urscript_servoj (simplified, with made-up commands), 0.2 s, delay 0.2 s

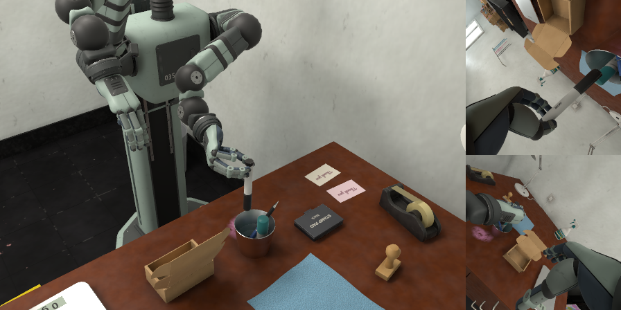R joints 165 -16 -49 110 -51 -25 0, 466 -315 293, 0 0 -100, 100 0 0, 81, tips 13 -10 103, 18 89 104, 3 90 105, -11 90 102. L joints 113 -21 70 66 57 51 -98, 624 -145 219, 86 49 -16, -50 87 0, 13, tips 13 -26 104, 20 -51 105, 5 -51 105, -8 -36 46. Torso joints 696. Camera 1199 -613 802, -64 48 -60, 60 80 0
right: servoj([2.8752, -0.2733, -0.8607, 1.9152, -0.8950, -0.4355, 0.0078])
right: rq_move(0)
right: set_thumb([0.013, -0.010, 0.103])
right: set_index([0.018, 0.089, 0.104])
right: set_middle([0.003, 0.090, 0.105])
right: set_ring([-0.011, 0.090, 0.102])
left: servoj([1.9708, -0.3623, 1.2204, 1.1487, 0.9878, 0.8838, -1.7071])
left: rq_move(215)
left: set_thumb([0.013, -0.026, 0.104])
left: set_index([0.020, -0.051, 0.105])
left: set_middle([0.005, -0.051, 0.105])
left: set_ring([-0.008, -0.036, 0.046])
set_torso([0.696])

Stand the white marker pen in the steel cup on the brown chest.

right: servoj([2.8758, -0.2730, -0.8608, 1.9142, -0.8952, -0.4367, 0.0084])
left: servoj([1.8492, -0.3364, 1.2231, 1.1544, 0.8970, 1.0101, -1.8123])
left: rq_move(255)
left: set_thumb([0.014, -0.035, 0.101])
left: set_index([0.019, -0.046, 0.103])
left: set_middle([0.005, -0.046, 0.103])
left: set_ring([-0.008, -0.035, 0.047])
